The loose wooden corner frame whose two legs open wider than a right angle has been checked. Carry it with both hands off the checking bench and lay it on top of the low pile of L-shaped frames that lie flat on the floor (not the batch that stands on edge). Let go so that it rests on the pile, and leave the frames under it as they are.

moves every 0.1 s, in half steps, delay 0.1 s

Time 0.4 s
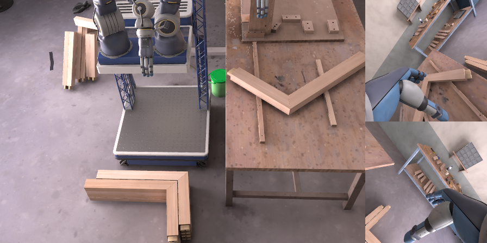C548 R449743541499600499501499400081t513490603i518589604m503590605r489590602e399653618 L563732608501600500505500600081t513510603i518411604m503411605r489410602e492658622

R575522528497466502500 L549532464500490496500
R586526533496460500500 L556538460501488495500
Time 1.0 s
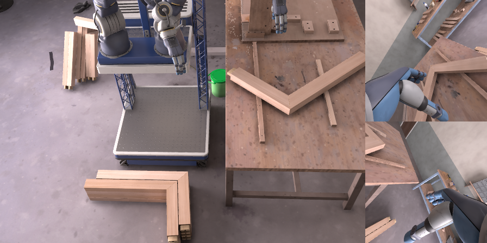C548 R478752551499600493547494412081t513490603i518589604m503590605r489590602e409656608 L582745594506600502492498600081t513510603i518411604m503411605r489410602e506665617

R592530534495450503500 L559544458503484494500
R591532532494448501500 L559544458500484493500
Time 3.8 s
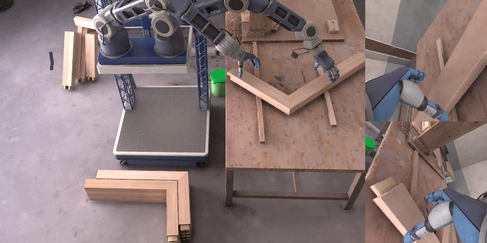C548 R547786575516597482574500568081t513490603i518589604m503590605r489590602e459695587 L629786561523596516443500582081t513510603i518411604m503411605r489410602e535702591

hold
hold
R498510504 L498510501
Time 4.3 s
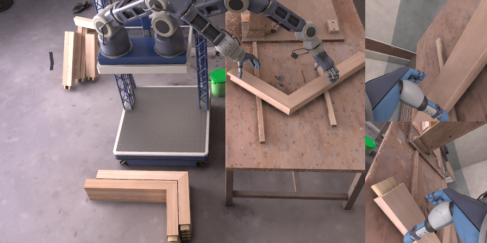C548 R547789575516597482574500568081t513490603i518589604m503590605r489590602e460697586 L629789561523596516443500582081t513510603i518411604m503411605r489410602e536704592

R498552501499498498500 L498552501
R499548503 L498546501
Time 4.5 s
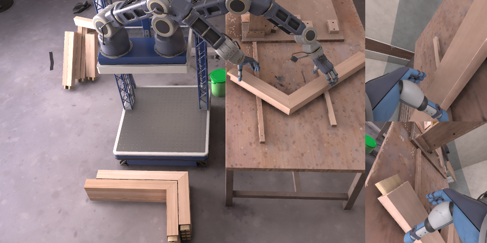C548 R547795575516597482573500568081t513490603i518589604m503590605r489590602e461700585 L629795561523596516443500582081t513510603i518411604m503411605r489410602e538707592

R498534504 L498534504
R498522501 L498522504
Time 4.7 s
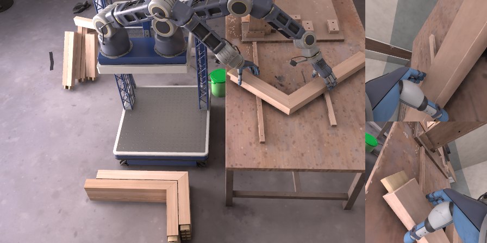C548 R547799575517597482573500568081t513490603i518589604m503590605r489590602e462703583 L629799561523596516443500582081t513510603i518411604m503411605r489410602e539709593

R498514501 L497516502
R499508503 L499506503
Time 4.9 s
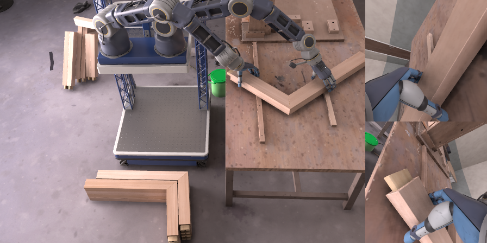C548 R547801574517597482573500568081t513490603i518589604m503590605r489590602e462704583 L629801561523596516443500582081t513510603i518411604m503411605r489410602e540710594

hold
hold
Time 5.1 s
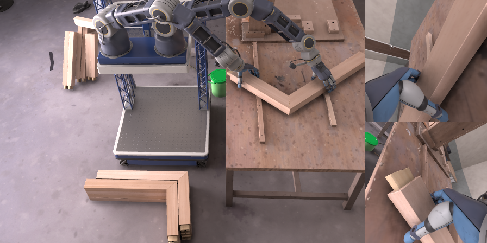C548 R547801575517597482573500568081t513490603i518589604m503590605r489590602e463704583 L629801561523596516443500582081t513510603i518411604m503411605r489410602e540711594

hold
Rt500505501i500495501m500495500r500495500 Lt500496501i500505501m500505500r500505500
hold
Ri500494501m500495500r500495500 Li500506501m500505500r500505500
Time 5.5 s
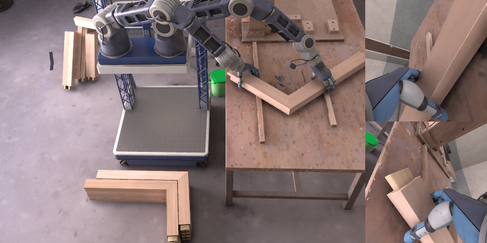C548 R547801575517597482573500568080t513493604i518585605m503586605r490586602e463704583 L629801561523596516443500582080t513507604i518415605m503414605r490414602e540711594

Rt500506500i500495500m500495500r500495500 Lt500494500i500505500m500505500r500505500
Rt500506500i500495500m500495500r500495500 Lt500494500i500505500m500505500r500505500
Rt500505500i500496500m500495500r500495500 Li500504500m500505500r500505500
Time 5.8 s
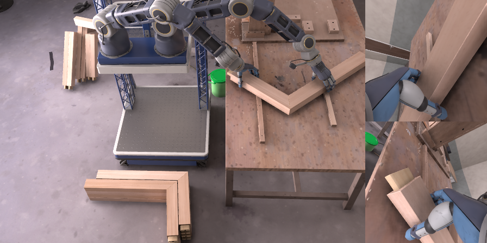C548 R547801575517597482573500568072t513497604i518581606m503583605r490583602e463704583 L629801561523596516443500582073t513504605i518419605m503417605r490417602e540711594

Rt500505500i500496500m500495500r500495500 Lt500495500i500505500m500505500r500505500
Rt500506500i500496500m500495500r500495500 Lt500494500i500505500m500505500r500505500
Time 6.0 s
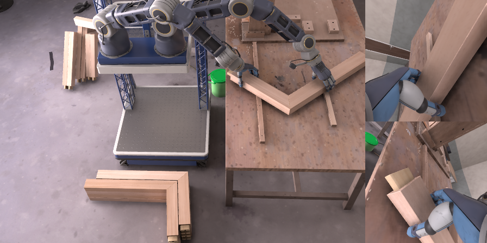C548 R547801575517597482573500568066t513500604i518578605m503580605r490580602e463704583 L629801561523596516443500582067t513501604i518422605m503420605r490420602e540711594

Rt500506500i500496500m500495500r500495500 Lt500494500i500501500m500505500r500505500
Rt500501500i500496500m500495500r500495500 Lt500495500i500499500m500505500r500505500
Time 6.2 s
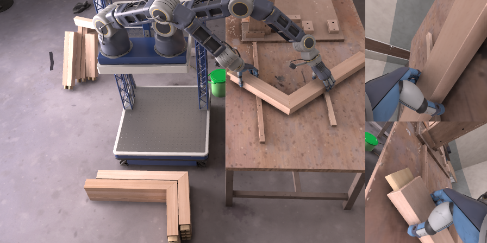C548 R547801575517597482573500568062t513502604i518576605m503577605r490576602e462704583 L629801561523596515443500582061t513497604i518423605m503423605r490423602e540711594

Rt500499500i500496500m500495500r500495500 Lt500498500m500499500r500501500
Rt500502500i500501500m499500500r500495500 Lt501483499i500510500m500505499r500502500
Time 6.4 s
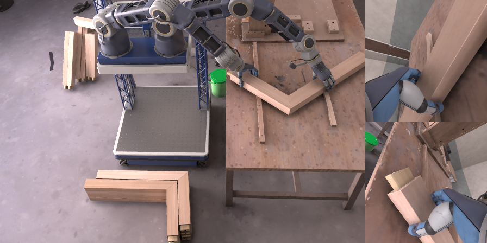C548 R547801575517597482573500568060t513502604i518574605m503574605r490574602e463704583 L629801561523596516443500582060t513496604i518423605m503424605r490424602e540711594

Rt501521499i500492500m500497499r500498500 Lt502466494i500520499m500510499r500505500
Rt502539494i500483499m500492499r500497500 Lt503455487i499528497m500516498r500508500
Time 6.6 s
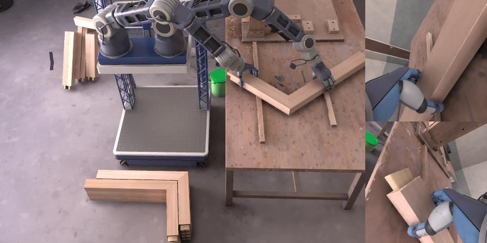C548 R547801575517597482573500568060t513501604i518574605m503574605r490573602e463704583 L629801561523596516443500582058t513494604i518424605m503424605r489424602e540711594

Rt504549487i499474496m501487498r500494500
Rm500486498 Lt504455485i499528496m500517498
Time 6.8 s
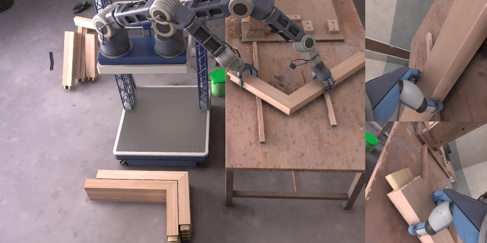C548 R547801574517597482573500568056t513505605i517573605m503573605r489574602e462704583 L629801561523596516443500582056t513493605i517425605m503424605r489424602e540711594

R499492503t504547486i499473495m500485497 L498492501r501508500
R499482503 L498482501
R498468501 L498466501
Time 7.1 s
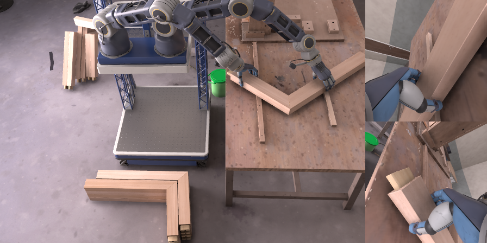C548 R547801575516597482573500569056t513505605i517573605m503574605r489574602e462704583 L629801561522596516443500582055t513493605i517425605m503424605r489424602e540710593

R499452503 L499448503
R499446503 L498440501499498498500
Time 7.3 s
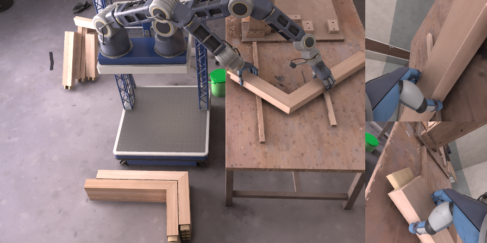C548 R547797575516597482573500569056t513505605i517573605m503574605r489574602e461701585 L629798561522596516444499583055t513493605i517425605m503424605r490424602e539708593

R499450503e488474507 L497440499
R498462501 L497454499
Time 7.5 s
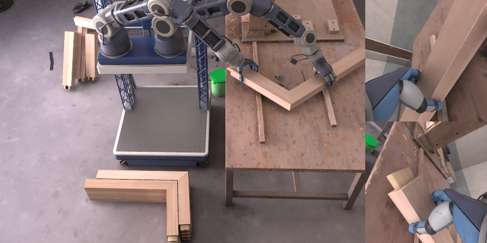C548 R547792575516597482573501569056t513505605i517573605m503574605r489574602e460698586 L629792561522596516443500582056t513493605i517425605m503424605r490424602e537705592

R500480500
L499490503
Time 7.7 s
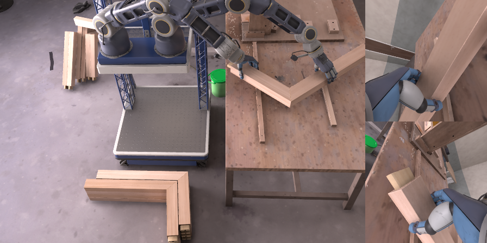C548 R547789575517597482573500569056t513505605i517573605m503574605r489574602e460697586 L628789561522596516443500582056t513493605i517425605m503424606r490424602e536703592

R499496503
hold
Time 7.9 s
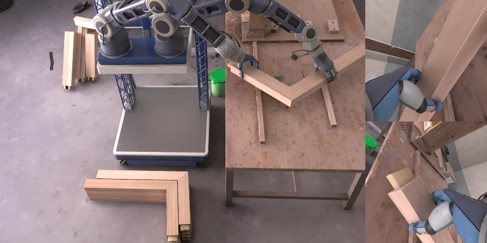C548 R547789575517597482573500569056t513505605i517573605m503574605r489574602e460697586 L629789561522596516443500582056t513493605i517425605m503424606r490424602e536704592

R492496498500502500500 L490492494
R480496486500504500500 L479490480499500498500
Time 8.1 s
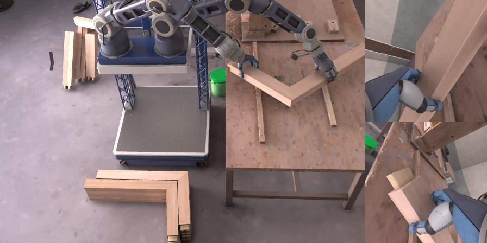C548 R547789574516597482573500569056t513505605i517573605m503574605r489574602e459696586 L628789561522596516443500582056t513493605i517425605m503424606r490424602e536703592

R465494476t502546485 L462490467499502498500
R449494472500506500500 L445490458500504500500
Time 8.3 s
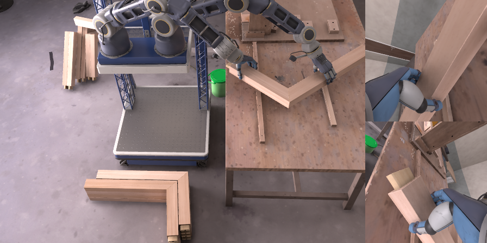C548 R543789572516597482573501568056t513505605i517573605m503574605r489574602e457695584 L624789557523596515444500583056t513493605i517425605m503424606r490424602e534701591

R435494469500508500500 L430492448500504500500
R424496466500510500500 L417490442499506498500
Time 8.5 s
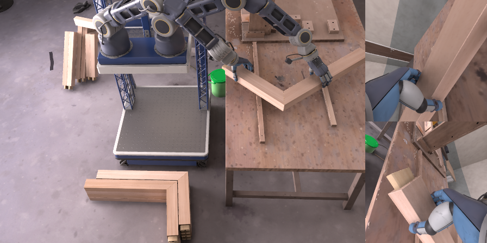C548 R536788568516597481575501566056t513505604i517573605m503574605r489574602e453692581 L617789551523596515446500584056t513493605i517425605m503424606r490424602e531697589

R415496466500510500500 L410490442499508498500
R412494468502510499500e437470463 L407490444500508500500
